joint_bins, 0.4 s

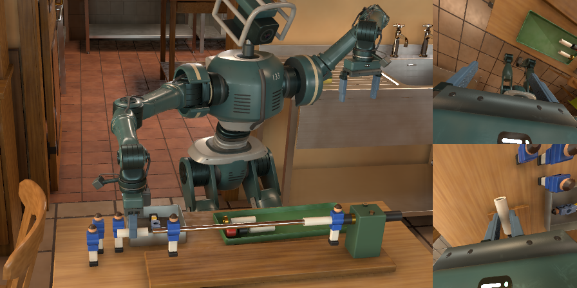R joints 94 59 -96 48 -87 89 -88, 521 -560 140, 1 0 -100, -97 23 -1, 20. L joints -14 136 42 110 139 -91 44, 345 234 372, 0 0 -100, 0 -100 0, 110. Torso joints 362. Base. Camera 1870 -972 984, -83 39 -39, 41 91 5

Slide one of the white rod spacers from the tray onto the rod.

128 128 129 139 128 128 139 0 128 128 128 128 128 128 128 255 128 128 128 128
